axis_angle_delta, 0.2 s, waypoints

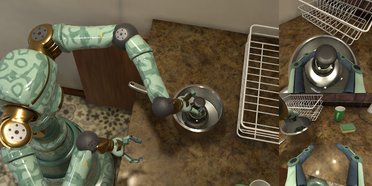R 415 -124 1093, 82 20 -53, 25 -97 0, 42, tips 0 -27 97, 0 26 97. L 572 92 1044, 64 48 -60, 61 -80 0, 34, tips 0 24 96, 0 -21 96. Camera 503 -511 2308, -9 43 -90, 98 20 -1

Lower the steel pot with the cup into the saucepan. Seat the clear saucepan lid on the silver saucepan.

right position: -0.1 0.1 0.0; gripper: 4.2; thumb: 0.0 0.0 0.0; index: 0.0 0.1 0.0
left position: -0.1 0.0 -0.6; rotation: 0.85 -0.24 -0.47 0.1; gripper: 2.1; thumb: 0.0 0.1 0.0; index: 0.0 -0.1 0.0
